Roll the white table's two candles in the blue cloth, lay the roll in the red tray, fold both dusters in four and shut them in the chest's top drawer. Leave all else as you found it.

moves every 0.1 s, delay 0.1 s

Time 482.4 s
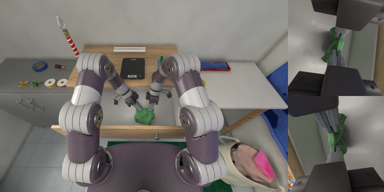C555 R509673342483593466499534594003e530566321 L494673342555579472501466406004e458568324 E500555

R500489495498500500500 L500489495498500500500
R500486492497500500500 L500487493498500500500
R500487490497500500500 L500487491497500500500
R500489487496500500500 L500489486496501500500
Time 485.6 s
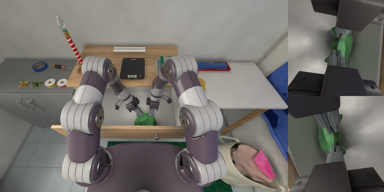C555 R509680337483592465499536593003e529569322 L495680336555578470501464407004e459573325 E500555

hold
hold
R501504506504500500500 L500504506504500500500
R501508513508500500500 L501507513508500500500
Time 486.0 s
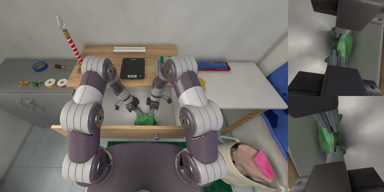C555 R510681338483593467499534594003e529569322 L495681338555579472501466406004e459573325 E500555

R501510517511500500500 L501509517511500500500
R502510519512500500500 L502510519512500500500
R502511521514500500500 L502510521514500501500
R502511521515500500500 L502510520514500501500
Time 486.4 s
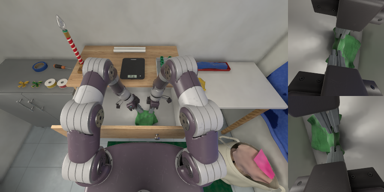C555 R510685346483597483499518598003e529570322 L496685346555583486501483402004e460575325 E500555

R502510520515500500500 L502510519514500500500
R503509519514500500500 L502509518513500500500
R503508517512500500500 L502507516512500500500
R502507513510500500500 L502505513510499500500
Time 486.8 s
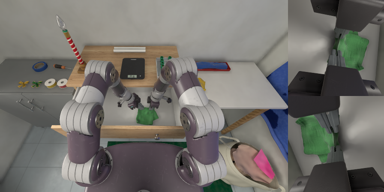C555 R511689354482598500499500600003e530571322 L496688353555584500500499400004e461577325 E500555

R501504507 L501504508506499500500
L500502502
R500500499501500500500 L500500499501500500500
L500500499
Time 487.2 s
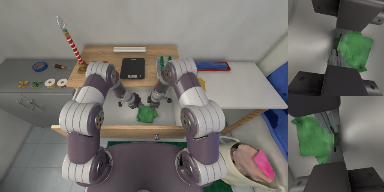C555 R511690357483598506499493600003e530572322 L497689356555584506501506400004e461578325 E500555

hold
R500501500501500500500 L500501500501500500500
R500502504504500500500 L500501503504500500500
R499502507508500500500 L500501507508500500500
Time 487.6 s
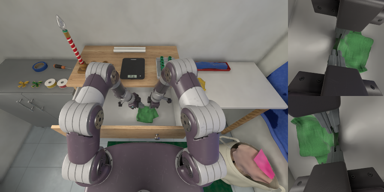C555 R511690357483598509499491600003e530572322 L497689357555583508501509400004e461578324 E500555

R499501509510500501500 L501501508509500500500
R501501508509500500523 L501501507509500500522
R502501505506500500500 L500501504
L500501501502500500500
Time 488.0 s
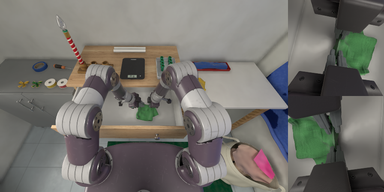C555 R511690361482597519499480598020e530573319 L497690360555582517501520402024e461579323 E500555

L500501500
R500501499
hold
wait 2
R500485496e500499499 L500485496e499488488
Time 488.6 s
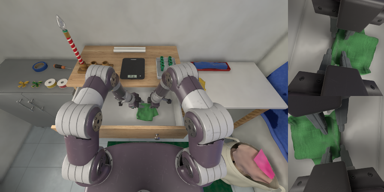C555 R512690361482596521499479598026e530574318 L497690360555582518501521402026e461579322 E500555

R500471492499501500503 L500472492500500501503
R500476484497501501500 L498477486498500504500
R499491476494500503504 L497492479494499508507
R499503467492500504500 L495503471492499511500
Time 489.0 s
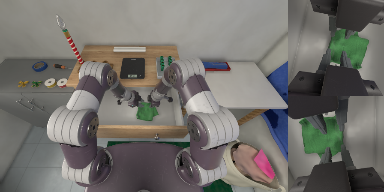C555 R511681355480597516500483599032e532566314 L496681355550586515500517401033e462570317 E500555

R499506459491500504503 L494508463491500512503
R498509452492500504500 L493510457491500512500
R498510453493500504500 L493512457492500510500
R499508470 L495509472496500506500
